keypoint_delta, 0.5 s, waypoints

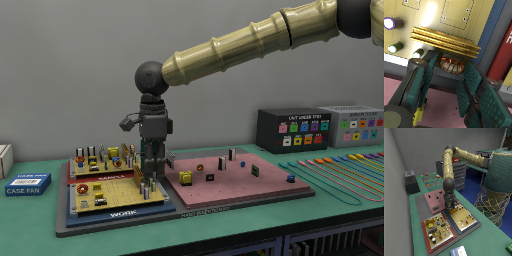R -95 293 769, 0 100 0, -35 0 94, 38. Camera 359, 1 23 97, 100 -3 0

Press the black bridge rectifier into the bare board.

R502471501500500500500500500
